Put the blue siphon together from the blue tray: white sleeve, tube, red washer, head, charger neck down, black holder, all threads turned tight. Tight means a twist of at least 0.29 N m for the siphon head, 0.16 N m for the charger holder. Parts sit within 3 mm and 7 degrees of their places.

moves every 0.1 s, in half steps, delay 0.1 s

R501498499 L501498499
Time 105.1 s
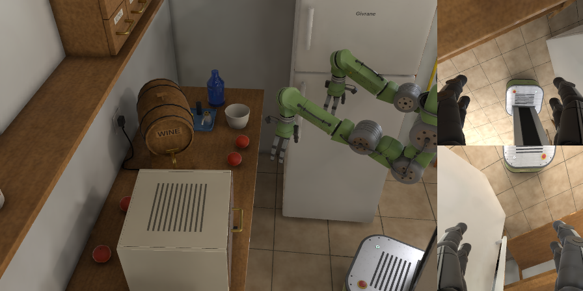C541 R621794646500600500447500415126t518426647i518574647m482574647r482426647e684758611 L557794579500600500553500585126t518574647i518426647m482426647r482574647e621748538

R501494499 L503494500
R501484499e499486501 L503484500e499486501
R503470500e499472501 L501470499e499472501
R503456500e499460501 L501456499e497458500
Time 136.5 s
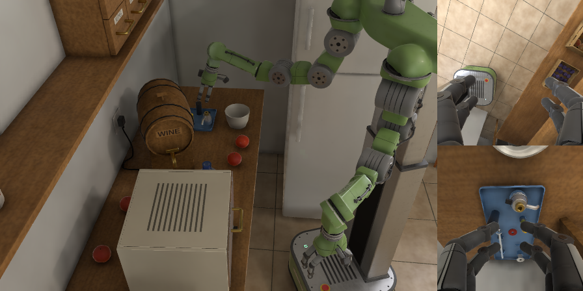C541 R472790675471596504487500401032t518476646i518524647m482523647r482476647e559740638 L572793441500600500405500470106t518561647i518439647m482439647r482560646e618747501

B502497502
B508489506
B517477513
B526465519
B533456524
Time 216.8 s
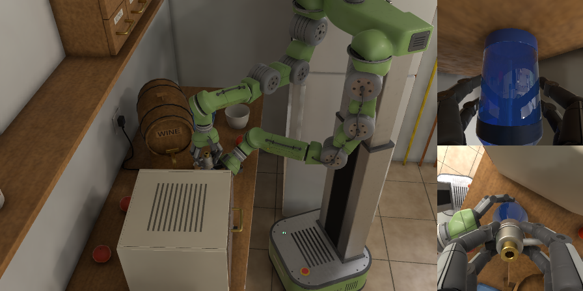C541 R480773543500600500405500468027t520479646i518522646m482519645r482480646e536719595 L480805543427551455553501415079t519548646i518453646m482454647r482546646e599772547

R504498497498610499500e498500499
R503498499500612500500e497504498 Le497494501
R503498499500612500500t498526488i501462480m501468484r501535482
R504498497498612499500e498500499 Le497496501
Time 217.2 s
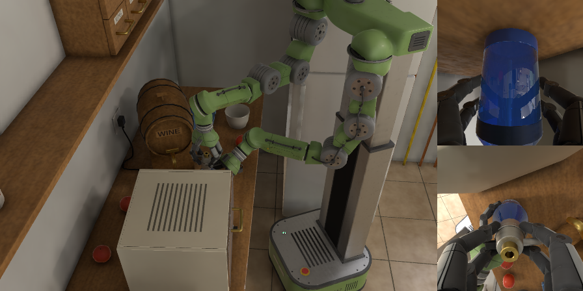C541 R480773543500600500411500546027t520479646i518522646m482519645r482481646e536719595 L480805543427551454553501415079t519548646i518453646m482454647r482546646e599772547

R504498497498610499500i501462480m501468484r501534482
R503498499500588500500i501462480m501468484r501534482
R503496499500546500500i501462480m501468484r501534482
Ri501462480m501468484r501534482
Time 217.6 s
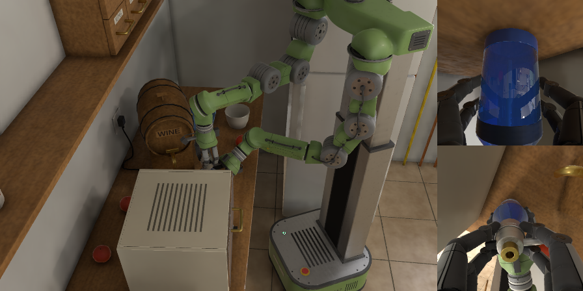C541 R480773543500600500465500594027t519479646i518522646m482519645r482481646e537718595 L480805543427551454553500415079t519548646i518453646m482454647r482546646e599771547

Ri501462480m501468484r501534482
Ri501462480m501468484r501534482
Rt499514495i501479492m501483493r501519493
R503496499497496501500t500501500i500499500m500499500r500501500
R503496499497494501500t500499500i500501500m500501500r500499500
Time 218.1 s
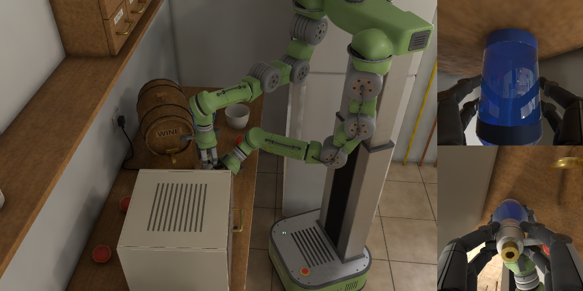C541 R480773543500600500471500596029t519478646i518523646m482520645r482481646e537717595 L480805543427551454553500415079t518548646i518453646m482454647r482546646e599771547

R503498499500494500500t500498500m500501500r500498500
R502478501500494500500t500498500i500500499m500501500r500498500e497494496
R500440500t500498500i500500499m500501500r500498500e492478493
R498428499500474500500t500494500i500505500m500507500r500492500e490472492
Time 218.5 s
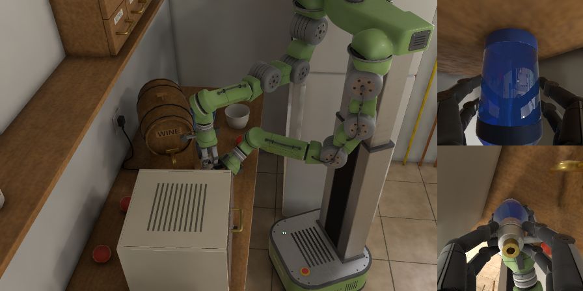C541 R480770543500600499467500594034t519476646i518525646m482523646r482478646e537717595 L480805543427551454553500415079t518548646i518453646m482454647r482546646e599771547

R500456500500434500500t499495500e492488493
R503490502502402501500t499496500e493512496 Le500504500
R503500504502390501500r500497500e493522496 Le500500500
R503498504500390500500
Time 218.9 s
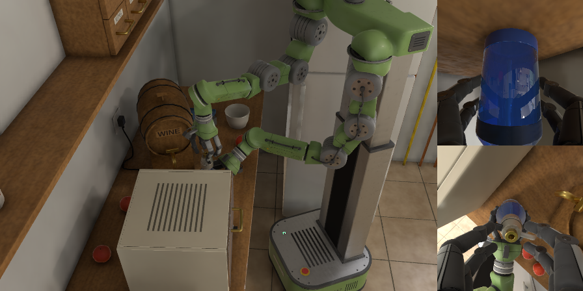C541 R480763542499600499426500567044t519470646i518530647m482529646r482471646e536715594 L480805543427551454553500415079t518548646i518453646m482454647r482546646e599772547

R503500504501390498500
R503500502500390500500
R502498501500390500500
R502498501500390500500
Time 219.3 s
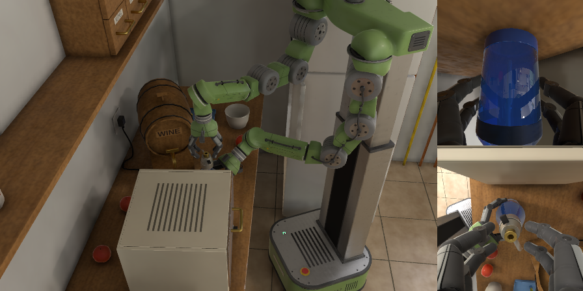C541 R480763543500600499400500494045t518470646i518530647m482530646r482470646e535719594 L480805543427551454553500415079t518548646i518453646m482454647r482546646e599771547

R502498501500390500500
R503498502500390500500e497504498
R503498502500390500500e497496498
R503498502500390500500e497496498
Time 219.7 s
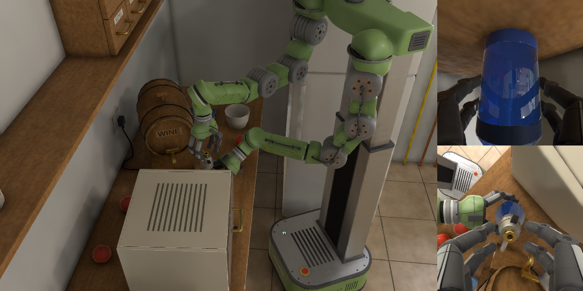C541 R480762543500600500434500425045t518470646i518530647m482530646r482470646e534721593 L480805543427551454553500415079t518548646i518453646m482454647r482546646e599771547

R503500502500390500500e498500499
R502498501500390500500e497498498
R502498501500388500500e497496498
R502498501500388500500e497498498
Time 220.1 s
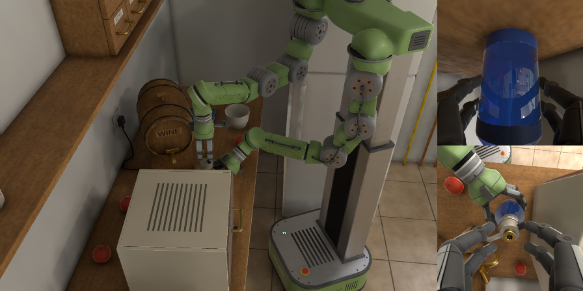C541 R480763543501600500507500400045t518470646i518530647m482530646r482470646e534721593 L480805543427551454553500415079t518548646i518453646m482454647r482546646e599771547

R503498502500390500500e500500500
R503498502500390500500e500500500
R503498502499390502500e498502499
R503500502499388502500e500504500
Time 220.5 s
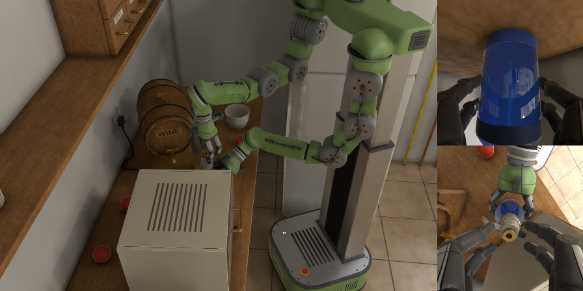C541 R480763543501600500576500435045t518470646i518530647m482530646r482470646e534720593 L480805543427551454553500415079t518548646i518453646m482454647r482546646e599771547

R503498502500390500500e498500499
R502498501500390500500
R502498501500390500500e497504498
R502500501500390500500e500498500 Le497502501
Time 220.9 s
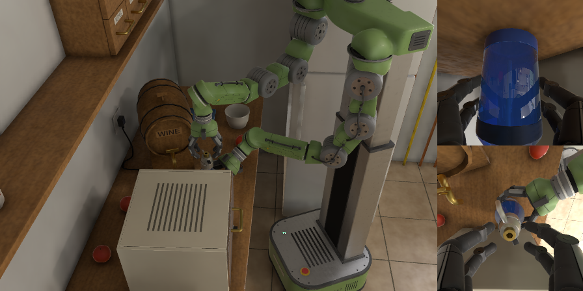C541 R480763543500600500600500509045t518470646i518530647m482530646r482470646e534721593 L480805543427551454553500415079t518548646i518453646m482454647r482546646e599771547

R503498502499390502500e500496500
R503520502499414502500
R503554502500456500500
R503566504
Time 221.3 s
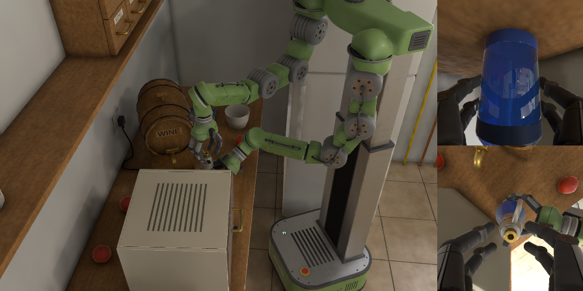C541 R480766543500600500573500569045t518470646i518530647m482530646r482470646e535722593 L480805543427551454553500415079t518548646i518453646m482454647r482546646e599771547

R501538503500498500500
R502508501499500502500
hold
hold
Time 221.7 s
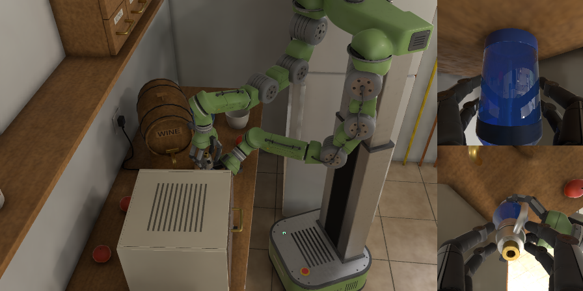C541 R480773543500600500571500570045t518470646i518530647m482530646r482470646e535728594 L480805543427551454553500415079t518548646i518453646m482454647r482546646e599771547

hold
R503498504500502500500t500502500i500497500m500498500r500502500
R500498504500506500500t500505500i500495500m500496500r500504500
R501498503500506500500i500495500
R502498501500506500500t500505500i500495500m500496500r500504500
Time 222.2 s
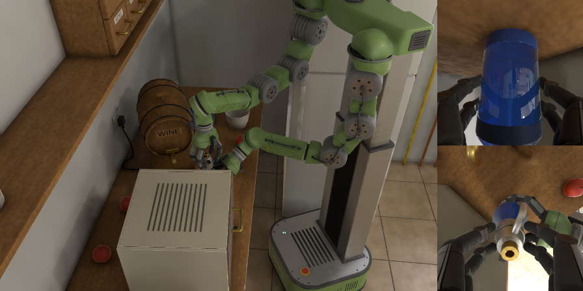C541 R480773543500600500572500569040t518472646i518528647m482528646r482471646e535728594 L480805543427551454553500415079t518548646i518453646m482454647r482546646e599771547

R503498502500506500500t500504500i500495500m500496500r500504500
R503498502500514500500t500504500i500495500m500496500r500504500
R503498502500548500500t500499500i500500499m500496500r500504500
R503498502500586500500t500499500i500501500m500496501r500499501
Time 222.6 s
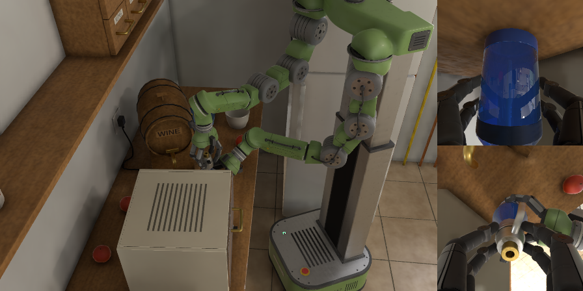C541 R480773543500600500577500564031t518477647i518524647m482524646r482476646e535728594 L480805543427551454553500415079t518548646i518453646m482454647r482546646e599771547

R503500502500606500500t500506498i500492497m500493498r500506498
R502500501500610500500t500518494i500476492m500479492r500521492
R502500501500612500500t500527489i500464484m500467484r500534484
R502500501500612500500t500528487i500464481m500465481r500535482
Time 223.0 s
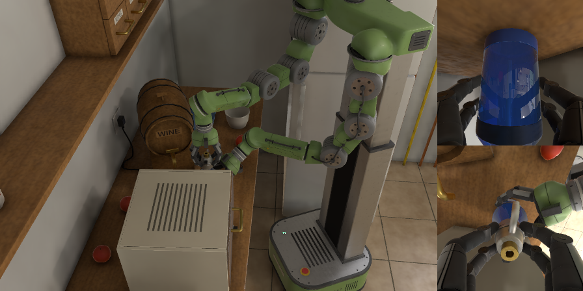C541 R480773543500600500600500502028t519477646i518521646m482521646r482478646e535724594 L480805543427551454553500415079t518548646i518453646m482454647r482546646e599771547

R503502504500612500500t499525489i500464481m500467483
R502500501500612500500m500466482
R502500501500612500500e498488499
R503500502500610500500e498496499
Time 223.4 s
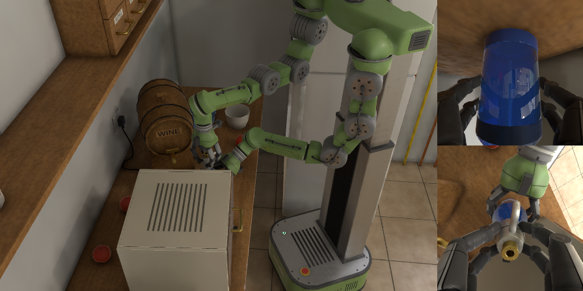C541 R479773543500600500571500429023t519481645i518520646m482519645r482480645e536719595 L480805543427551454553500415079t518548646i518453646m482454647r482546646e599771547

R503500502500612500500e497502498
R503500502501612498500e497500498
R503500502501612498500e498500499
R503502502500610500500e498498499
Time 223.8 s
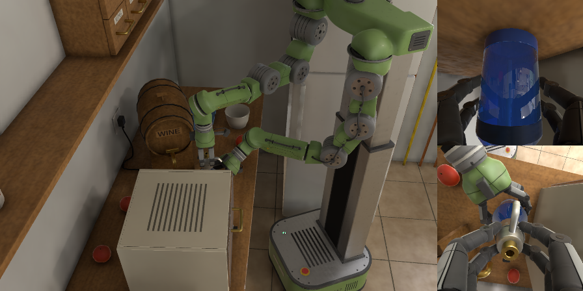C541 R479773543500600500499500400023t519481645i518520646m482519645r482480645e536719595 L480805543427551454553500415079t518548646i518453646m482454647r482546646e599771547

R503500502500610500500e498500499
R503500502500610500500e497500498
R502502501500612500500e497500498
R503500499500612500500e497500498
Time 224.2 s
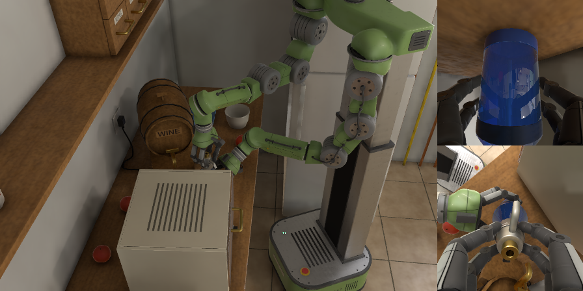C541 R479773543500600500428500430023t519481645i518520646m482519645r482480645e536719595 L480805543427551454553500415079t518548646i518453646m482454647r482546646e599771547

R504500500498612499500e498500499
R502500501498612499500e499502502
R502502501498612499500
R503500499500610500500e498502499 Le497500501
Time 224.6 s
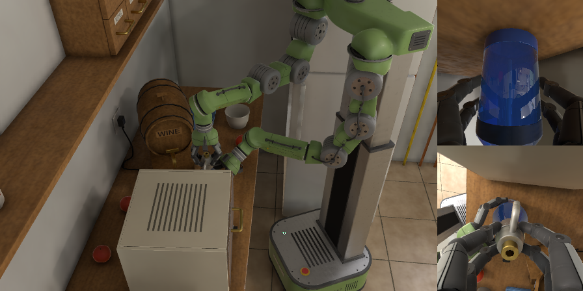C541 R479773543500600500400500503023t519481645i518520646m482519645r482480645e536719595 L480805543427551454553500415079t518548646i518453646m482454647r482546646e599771547

R503500499500610500500e498506499
R502500501500612500500e498506499
R502500501498612499500
R502500501497604501500e502492501
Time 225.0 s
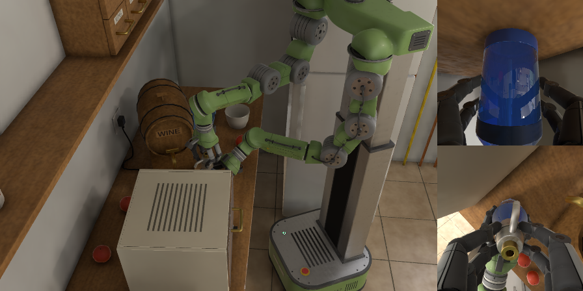C541 R480773543500600500432500573023t519481645i518520646m482519645r482480645e536719595 L480805543427551454553500415079t518548646i518453646m482454647r482546646e599771547

R502500501499568502500
R502500501
hold
hold
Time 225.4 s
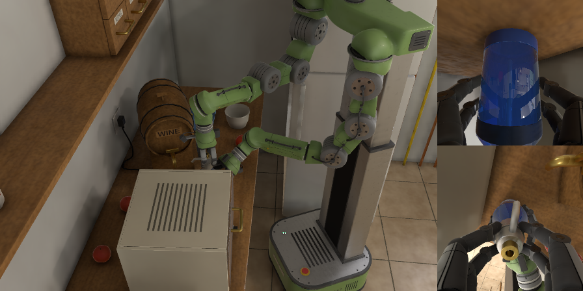C541 R480773543500600500476500597023t519481645i518520646m482519645r482480645e536718595 L480805543427551454553500415079t518548646i518453646m482454647r482546646e599771547

R502500501500498500500t499512496i501480493m501482493r501518493
R502500501500496500500t500501500i500499500m500499500r500501500
R502500501499494502500t500499500i500501500m500501500r500499500
R502496501499492502500t500498500i500501500m500502500r500499500
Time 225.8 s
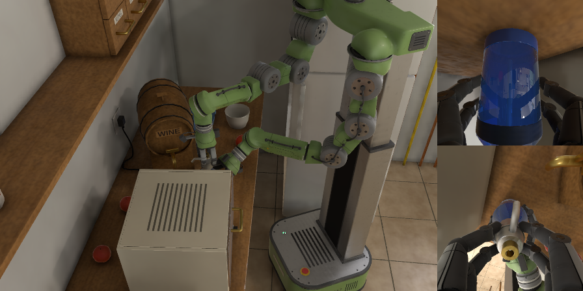C541 R480773543500600500475500597025t519480646i518521646m482520645r482480646e536717595 L480805543427551454553500415079t518548646i518453646m482454647r482546646e599771547

R500464500t500498500i500501500m500502500r500499500
R500434500498490499500t500497500i500501499m500503500r500498499e493470496
R502442501500456500500t499493500i500507499m500507500r500493500
R503478502500416500500t499493501i500507500m500507501
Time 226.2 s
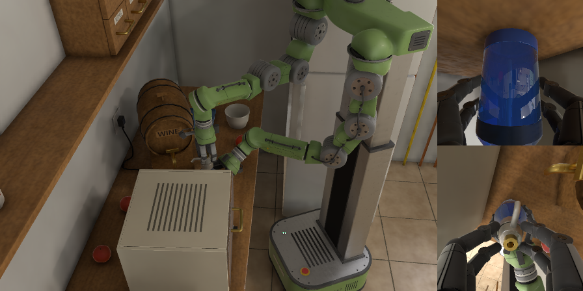C541 R479766543500600500470500595030t520478646i518523646m482523646r482478646e536715595 L480805543427551454553500415079t518548646i518453646m482454647r482546646e599771547

R503496502500394500500t499495501r500494501
R503500504500390500500m500503501e493522496 Le500498500
R503500502500390500500t500499500
R502500501500390500500t500499500
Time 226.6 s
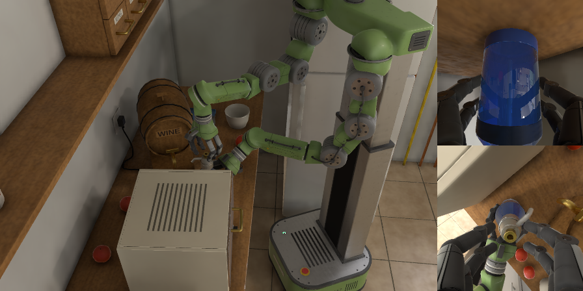C541 R480764543500600499417500555043t519471647i518530646m482529647r482470646e535717595 L480805543427551454553500415079t518548646i518453646m482454647r482546646e599771547

R502498501500390500500e492520493 Le500498500
R502498501500392500500
R503498502500390500500
R503498502500390500500
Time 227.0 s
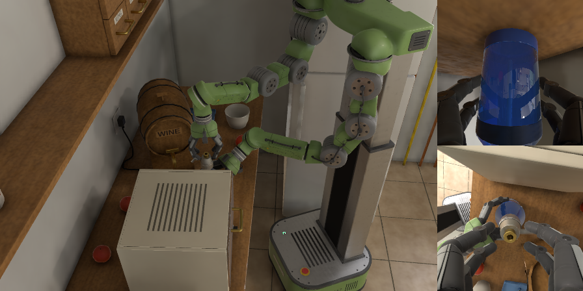C541 R479764543500600500402500480044t519470647i518530646m482530647r482470646e534721594 L480805543427551454553500415079t518548646i518453646m482454647r482546646e599771547

R502498501500390500500e495502497
R502498501500390500500e498494499 Le497504501
R503498502500390500500e498492499
R503500502500390500500
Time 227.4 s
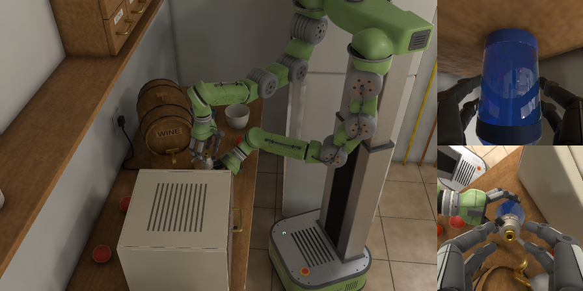C541 R479764543501600500445500416044t519470647i518530646m482530647r482470646e534722593 L480805543427551454553500415079t518548646i518453646m482454647r482546646e599770547

R502498501500390500500e497500498
R502500501500390500500e498494499 Le497502501
R503498502500390500500
R503498502500390500500e498502499
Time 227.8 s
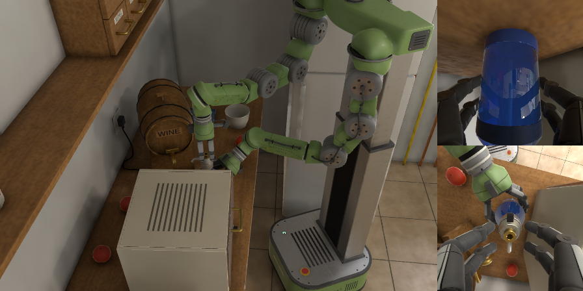C541 R479764543501600500521500402044t519470647i518530646m482530647r482470646e534721593 L480805543427551454553500415079t518548646i518453646m482454647r482546646e599771547

R502496501499390502500e498500499
R502498501499392502500e498498499
R503500502500390500500
R503498502500390500500e497502498
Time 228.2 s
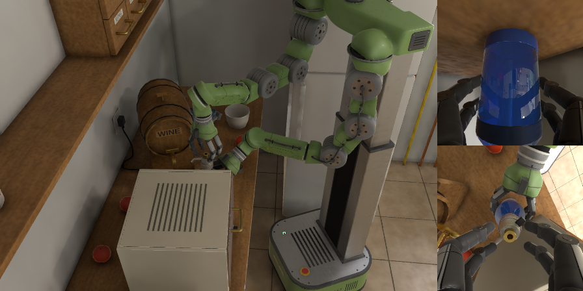C541 R479764543500600500584500445044t519470647i518530646m482530647r482470646e534722593 L480805543427551454553500415079t518548646i518453646m482454647r482546646e599771547

R503498502500390500500e500498500 Le497504501
R503498502500390500500
R503500502500390500500e498502499
R502496501499390502500e498500499
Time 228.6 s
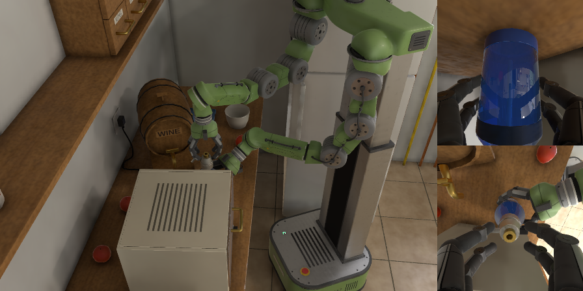C541 R480764543500600501598499521044t519470647i518530646m482530647r482470646e534723593 L480805543427551454553500415079t518548646i518453646m482454647r482546646e599771547

R503500504499390502500
R503500502500390500500
R502498501500390500500
R502504501500398500500
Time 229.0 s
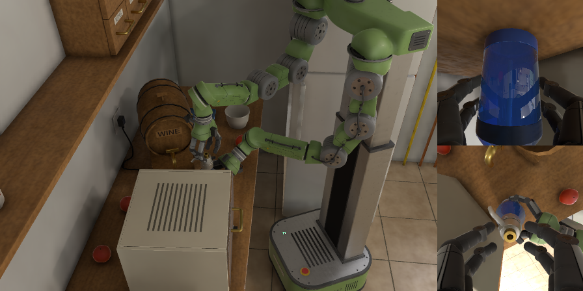C541 R480764543500600500554500584044t519470647i518530646m482530647r482470646e534724593 L480805543427551454553500415079t518548646i518453646m482454647r482546646e599771547

R503536502500434500500
R503566502
R503554502
R501520503
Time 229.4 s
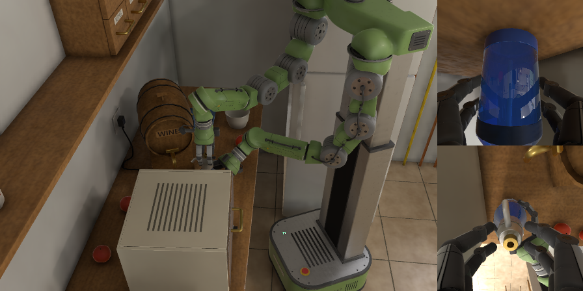C541 R480771543500600500507500600044t519470647i518530646m482530647r482470646e534731593 L480805543427551454553500415079t518548646i518453646m482454647r482546646e599771547

R501500503499500502500
R503498502
hold
hold
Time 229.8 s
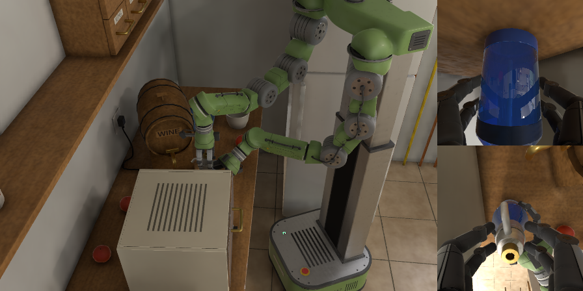C541 R479774543500600500507500600044t519470647i518530646m482530647r482470646e534733593 L480805543427551454553500415079t518548646i518453646m482454647r482546646e599771547

hold
R503498502500504500500t500505500i500495500m500495500r500505500
R503498502500506500500
R503498502500506500500t500505500m500495500
R503500502500506500500t500505500i500495500m500495500r500505500
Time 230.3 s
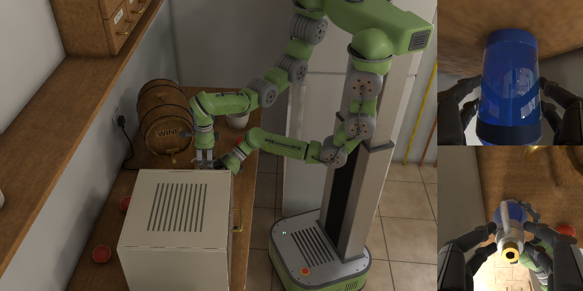C541 R480774543500600500510500600037t519474647i518527646m482527647r482473646e534733593 L480805543427551454553500415079t518548646i518453646m482454647r482546646e599771547

R503500502500506500500t500505500m500495500
R503498502500514500500t499500500i500501500m500495500r500504500
R503498502500546500500t500505498i500493498m500493498r500506498
R502498501500584500500t500516494i500478492m500478491r500521492
